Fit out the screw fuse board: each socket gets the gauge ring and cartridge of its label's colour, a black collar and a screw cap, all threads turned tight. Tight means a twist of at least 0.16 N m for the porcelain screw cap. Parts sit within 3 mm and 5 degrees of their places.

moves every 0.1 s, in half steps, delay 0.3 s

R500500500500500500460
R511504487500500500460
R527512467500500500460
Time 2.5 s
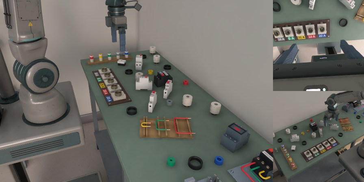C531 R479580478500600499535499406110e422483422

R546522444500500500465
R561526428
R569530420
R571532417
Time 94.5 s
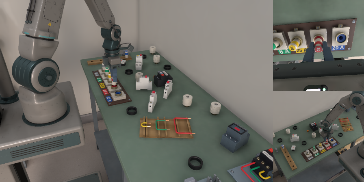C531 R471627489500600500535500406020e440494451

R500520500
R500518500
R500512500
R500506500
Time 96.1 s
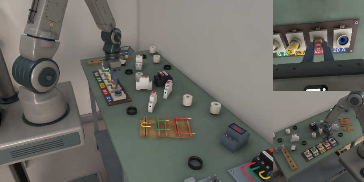C531 R471630489500600500535500406034e442495454

R501468504
R502446518502498500504
R505438546501496498500
R508448576501494498500
R511470598500492498500
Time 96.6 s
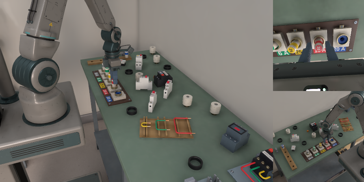C531 R471627489500600500535500406034e441494452

R513490606501492498500
R514500610501492496500
R512502610501492496500
R512500610503492497500
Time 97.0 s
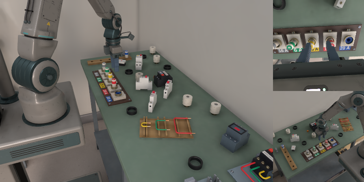C531 R472617503501600501539500408038e438493453

R512500610503492497500
R511500608503492497500
R512500610503492495500
R514500610503492495500
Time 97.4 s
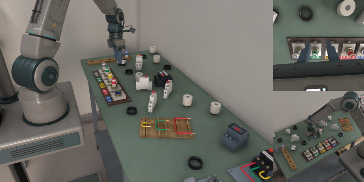C531 R475617525504600502544500410038e440501465

R512500610503492497500
R511500608503490497500
R514498610503490497500
R514498610503492495500
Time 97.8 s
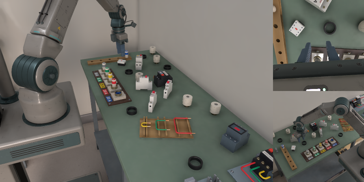C531 R478617548506600503549500413038e442511478

R513504606503492495500
R511510598503492497500
R510518586503494497500
R507530558503496497500
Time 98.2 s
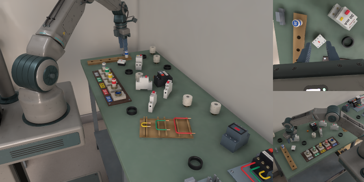C531 R480617571508600505555500416038e445528491

R503538530
R503524512
hold
hold
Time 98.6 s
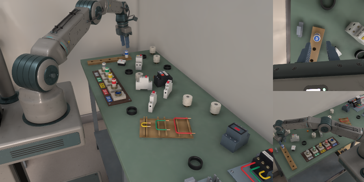C531 R482621588510599506558499419038e446551502

hold
hold
R504520499
R508540498
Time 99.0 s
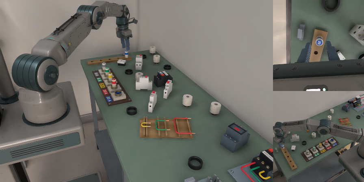C531 R482624589510599507558500419038e446555503

R506546499
R502534500
R500518498
hold
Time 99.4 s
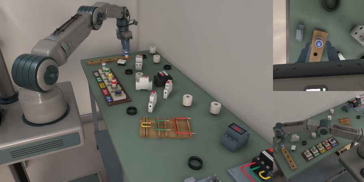C531 R483628589510599507558500419038e447556503

hold
R500500500500500500462
hold
R500500500
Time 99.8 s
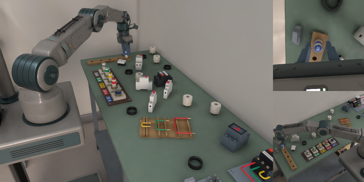C531 R483633589510599507558500419038e447558504

hold
hold
hold
R500470500
R500438498
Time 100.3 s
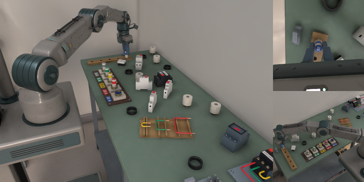C531 R483633589510599507558500419020e447558504

R499406488500502500500
R500402473500504500500
R498416447500510500500
R497442418500516500500
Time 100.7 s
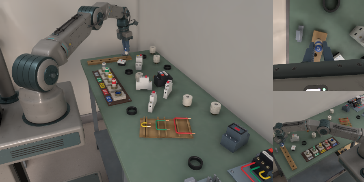C531 R483625589510599507558500419020e447555503

R496468396500520500500
R496488386500522502500
R492500381499522502500
R492502381498522500500
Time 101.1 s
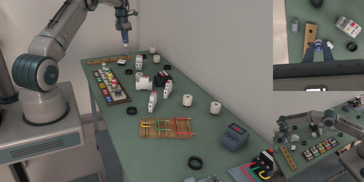C531 R483609576511599507551500414020e445534495

R492500381498524500500
R492500381498524500500
R495502382498522500500
R495502382498522500500
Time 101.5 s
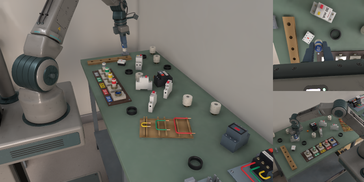C531 R481609552512599506537501407020e441512480

R495500382498524500500
R495500382498524500500
R495500382498522500500
R495500382498522500500
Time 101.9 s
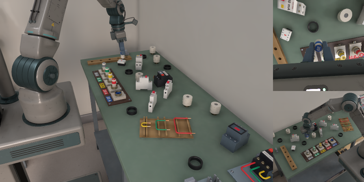C531 R480609528512599504521501402020e437500466

R493500383498522500500
R493500383498522500500
R495500382500522500500
R495504384500524500500
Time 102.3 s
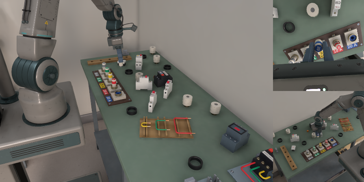C531 R479609504512599501505501400020e433492453

R495530400498520500500
R495560425498514500500
R499572459498508500500
R500562484
